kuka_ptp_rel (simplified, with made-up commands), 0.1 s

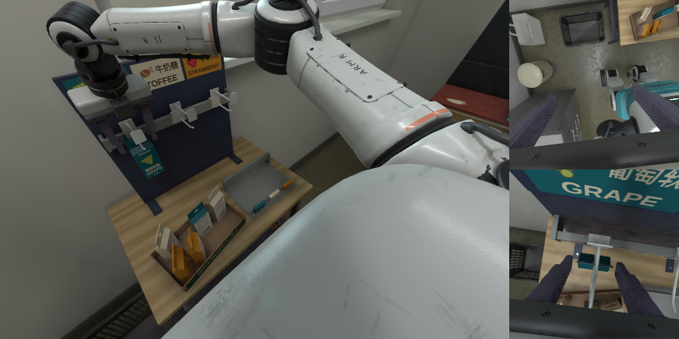R joints 105 18 -102 67 -87 78 50, 632 -107 303, 29 0 -96, -1 -100 0, 72. L joints 8 147 35 90 -24 115 -148, 257 270 626, 0 0 -100, 0 -100 0, 128. Torso joints 391. Base. Head -44 47. Camera 128 -55 620, 50 -47 -73, -69 -72 0

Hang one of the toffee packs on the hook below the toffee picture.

R: PTP_REL {A1 1.08, A2 2.17, A3 0.01, A4 5.67, A5 -0.29, A6 0.36, A7 3.42}
